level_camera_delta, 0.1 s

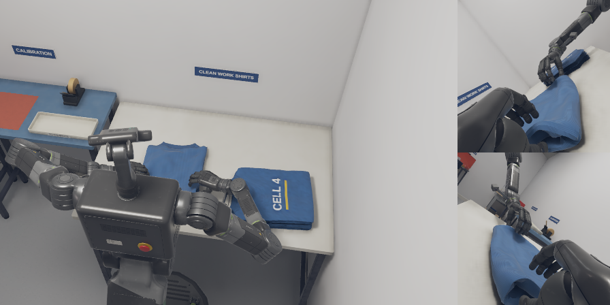R -82 1595 1158, -51 82 25, -74 -57 35, 42, tips 15 18 124, 21 75 125, 4 75 125, -13 76 122, -28 78 110. L -321 1597 1191, 60 79 12, -78 61 -14, 38, tips 15 -20 125, 21 -73 125, 4 -73 126, -13 -74 122, -28 -76 109. Base. Camera 2444, 3 76 65, 100 -4 0

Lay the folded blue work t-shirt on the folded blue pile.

R519499497500500500507t500496500i500504500m500504500r500504500l500504500 L481499501500500500508t500506500i500494500m500494500r500494500l500494500 B500500500
